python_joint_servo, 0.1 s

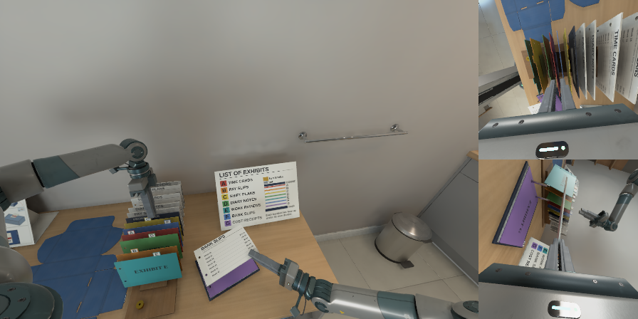R joints 53 24 -115 85 -122 -35 -102, 498 118 140, 19 98 -5, -10 7 99, 3. L joints 53 76 -64 100 92 -89 -38, 457 516 252, -19 -14 -97, 84 49 -23, 12. Torso joints 911. Base. Camera 137 33 852, 75 29 -59, 36 -93 0
right.servo_j([0.933, 0.415, -2.014, 1.480, -2.126, -0.613, -1.778])
right.gripper.move(0.003)
left.servo_j([0.930, 1.329, -1.120, 1.745, 1.598, -1.548, -0.662])
left.gripper.move(0.012)
torso.move(0.911)
base.move(0.000, 0.000, 0.000)

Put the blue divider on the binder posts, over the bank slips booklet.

right.servo_j([0.906, 0.383, -2.041, 1.391, -2.145, -0.660, -1.742])
right.gripper.move(0.000)
left.servo_j([0.899, 1.314, -1.136, 1.726, 1.543, -1.502, -0.667])
